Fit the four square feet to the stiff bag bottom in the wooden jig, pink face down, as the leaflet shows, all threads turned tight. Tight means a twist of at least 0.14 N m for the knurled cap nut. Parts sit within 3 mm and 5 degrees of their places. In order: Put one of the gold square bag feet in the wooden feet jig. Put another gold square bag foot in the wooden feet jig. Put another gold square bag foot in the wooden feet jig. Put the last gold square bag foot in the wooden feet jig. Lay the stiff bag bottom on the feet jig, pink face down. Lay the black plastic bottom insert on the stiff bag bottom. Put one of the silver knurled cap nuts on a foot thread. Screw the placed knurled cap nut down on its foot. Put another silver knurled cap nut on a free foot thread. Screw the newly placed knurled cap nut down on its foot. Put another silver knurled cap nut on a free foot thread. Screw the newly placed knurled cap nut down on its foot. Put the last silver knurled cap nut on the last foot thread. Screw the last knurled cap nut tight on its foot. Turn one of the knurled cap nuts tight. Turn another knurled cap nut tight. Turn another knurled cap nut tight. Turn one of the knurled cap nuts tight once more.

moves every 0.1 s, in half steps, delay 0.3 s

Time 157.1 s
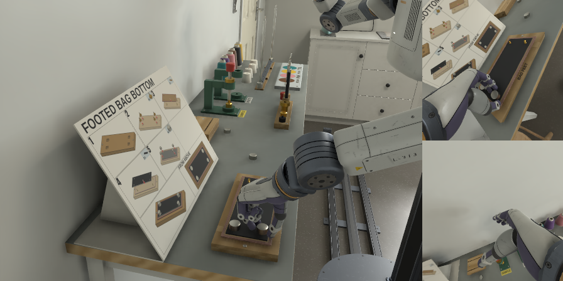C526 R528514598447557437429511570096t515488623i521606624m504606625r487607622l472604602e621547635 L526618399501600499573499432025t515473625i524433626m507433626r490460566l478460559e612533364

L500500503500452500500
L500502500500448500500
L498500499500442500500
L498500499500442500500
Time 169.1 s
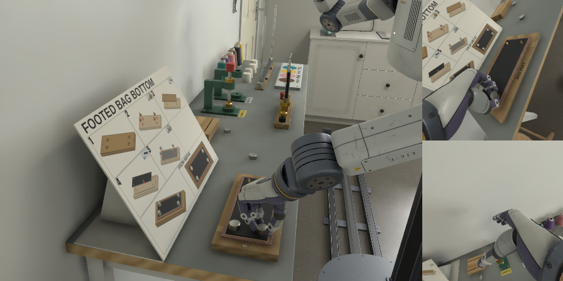C526 R528514598447557437429511570096t515488623i521606624m504606625r487607622l472604602e621547635 L526618399500600500559500419014t516468624i524438625m506438625r490457556l478458551e609533365

L497500500498618499500e403522571
L497500500497620500500
L497498500497620500500
L500498500496620499500e433496562
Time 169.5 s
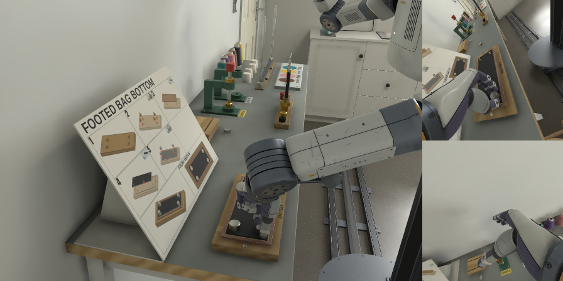C526 R528514598447557438429511570096t515488623i521606624m504606625r487607622l472604602e621547635 L526618399499600501497501400014t515468624i524439625m506438625r490457556l478458551e593540374

L497498500496610499500
L497498500497570498500
L498498499
hold
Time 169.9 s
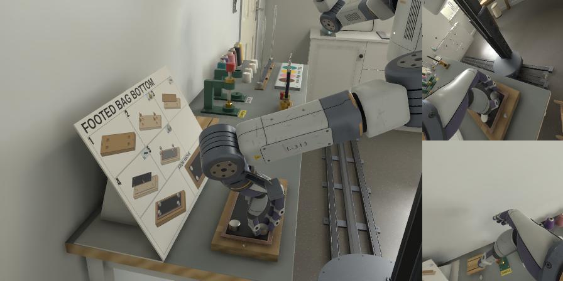C526 R527514598447557438429511570096t515488623i521606624m504606625r487607622l472604602e621547635 L526618400500600501417500445015t514468624i523439625m507438626r490457556l478458551e577542388

Lt500491497
hold
hold
hold
